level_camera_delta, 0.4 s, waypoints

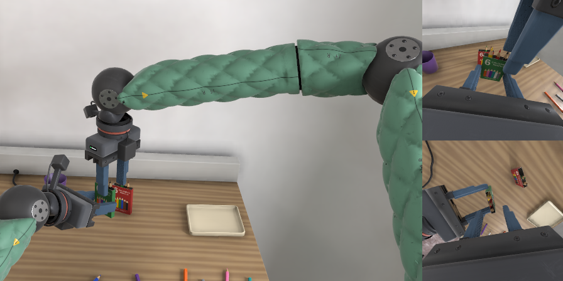R -136 558 842, 0 100 0, 54 0 84, 45. L -160 605 842, 49 39 78, 85 0 -53, 48. Camera 697, 6 46 89, 99 -13 0

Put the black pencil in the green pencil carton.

R501451500501500502500 L500500500500500500497
